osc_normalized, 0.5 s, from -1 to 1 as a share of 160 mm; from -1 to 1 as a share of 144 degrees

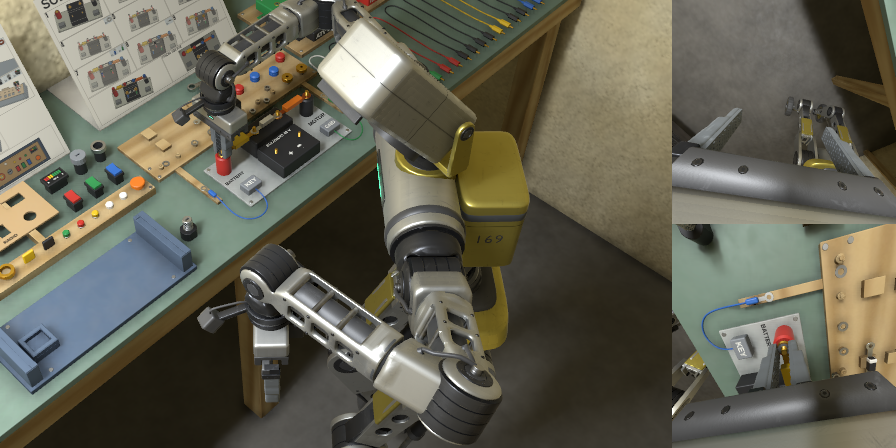R 394 -305 930, 0 0 -100, 71 -71 0, 14. L 293 312 1115, 0 0 -100, 0 -100 0, 110. Base. Camera 277 1031 2279, -6 -64 -76, -100 5 4

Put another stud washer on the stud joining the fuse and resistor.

[0.018, -0.003, 0.095, 0.000, 0.000, 0.000, 0.47, 0.000, 0.000, 0.000, 0.000, 0.000, 0.000, -1.00, 0.000, 0.000, 0.000]
